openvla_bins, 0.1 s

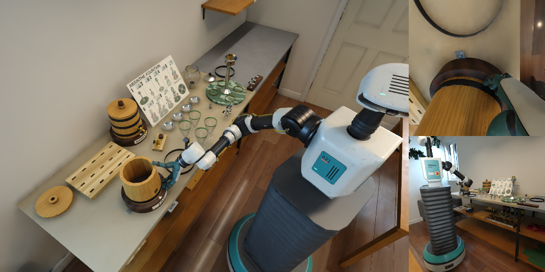R -221 175 1081, -98 22 -3, 14 71 69, 96, tips 15 -29 113, 21 125 112, 4 128 111, -13 123 111, -29 118 91. Base. Camera 1857, 3 -67 -74

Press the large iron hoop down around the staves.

129 128 128 128 126 127 255 128 128 128 128 128 128 128 128 128 127 130 127 128 128 128 128 128 128
